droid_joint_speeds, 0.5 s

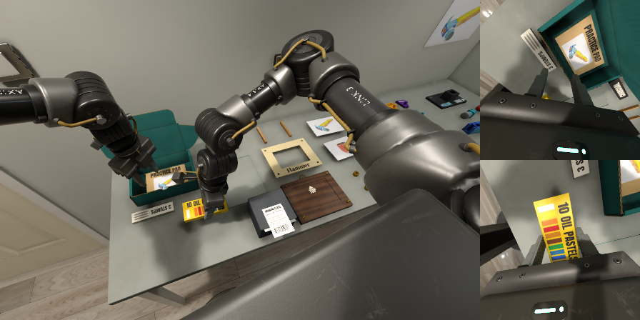R joints 90 18 -113 118 -56 -16 -75, 418 -64 91, 6 24 -97, 99 -17 1, 58. L joints 102 5 -120 85 -59 15 31, 556 62 149, 0 -6 -100, 64 -77 4, 46. Torso joints 760. Base. Head -26 52. Camera 118 -33 669, 56 -27 -78, -44 -90 0

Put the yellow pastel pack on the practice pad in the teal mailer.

[0.01, 0.01, 0.03, -0.13, 0.02, 0.14, -0.07, 0.51, 0.17, 0.27, -0.13, 0.57, 0.29, -0.17, -1.35, 0.58, 0.001, 0.000, 0.000, 0.000, 0.00, 0.00]
